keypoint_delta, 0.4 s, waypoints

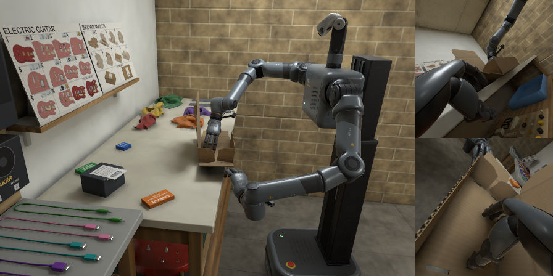R 40 608 1432, -12 99 0, -18 -2 -98, 95, tips 17 -8 123, 29 101 125, 6 107 125, -18 107 121. L 122 641 1120, -27 57 78, 18 82 -54, 52, tips 17 -13 124, 27 -80 125, 6 -81 124, -16 -81 121. Base. Camera 1465, 1 37 93, 100 -2 0

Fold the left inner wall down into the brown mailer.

R499515500501495495505504525t500500500i499491502m500501500r500500499 L481440545510512485510528491t500500500i500500500m500499500r500500500
